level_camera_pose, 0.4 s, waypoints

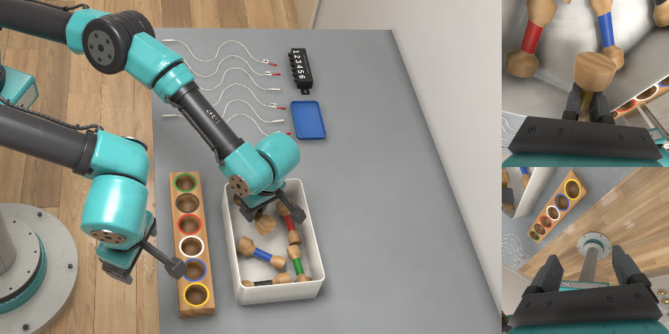R -93 926 490, 8 98 19, -36 20 -91, 81. L 133 1118 710, -12 99 -4, -78 -12 -62, 17. Camera 1980, 9 80 59, 99 -12 0
R477732372508598519464520409081 L533780428488599496422488438017

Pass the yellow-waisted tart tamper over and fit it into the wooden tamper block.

R480736384519588543464547420071 L529763423481598490429479433000
